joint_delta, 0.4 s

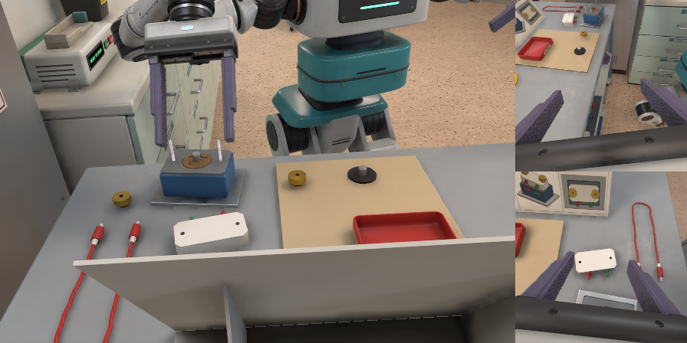R joints 47 82 -17 109 -112 89 40, 502 -512 152, 62 -21 -76, -37 -93 -5, 88. L joints 74 48 -44 94 124 -87 141, 451 110 188, -9 -82 -56, -100 4 9, 128. Torso joints 239. Camera 1065 -589 449, -80 24 -55, 32 95 -6

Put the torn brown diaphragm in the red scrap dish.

R464702452682542459735439 L502499500499500499502500 T499
